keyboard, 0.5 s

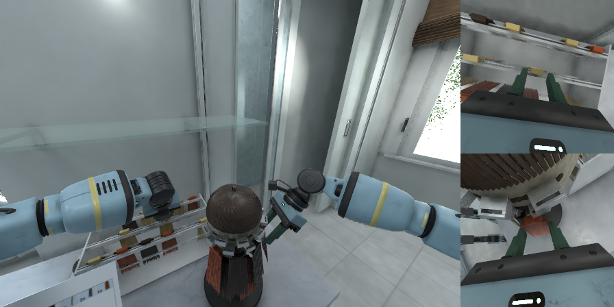R 111 393 364, -59 80 -9, -15 1 99, 46. L -250 419 465, -23 87 44, 88 0 47, 39. Base. Camera 597, 0 34 94, 100 0 0

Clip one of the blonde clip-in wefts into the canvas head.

R> a10 r1 s1 x12 L> a2 f11 w5
